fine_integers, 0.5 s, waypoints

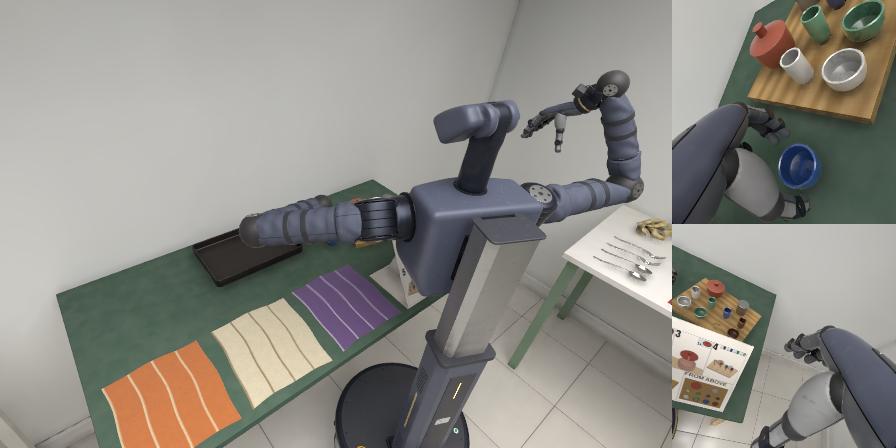R 260 -361 1322, -6 13 -99, 97 25 -3, 96, tips 15 -12 123, 21 106 124, 4 106 125, -13 107 122, -28 104 102. L 487 215 854, 0 0 -100, -86 50 0, 66, tips 15 -6 124, 24 -87 125, 6 -87 125, -10 -40 66, -22 -39 60. Base. Camera -630 533 1760, 77 -23 -59, -24 -97 7
26000,-36122,132242,-18487,-23745,-935,9600,1497,-1208,12305,2111,10567,12423,396,10634,12532,-1253,10670,12162,-2814,10437,10222,48674,21491,85390,-15613,27213,-29,6641,1483,-599,12424,2417,-8748,12544,597,-8731,12527,-987,-4007,6573,-2159,-3866,5959,0,0,0

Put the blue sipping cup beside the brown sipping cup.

25975,-36127,132238,-18486,-23750,-936,9600,1492,-1200,12307,2112,10562,12425,393,10631,12533,-1256,10666,12164,-2816,10434,10224,48621,21466,83243,-15638,27175,-40,6595,1438,-648,12424,2414,-8764,12544,593,-8715,12527,-991,-4018,6535,-2129,-3873,5874,20,9,4
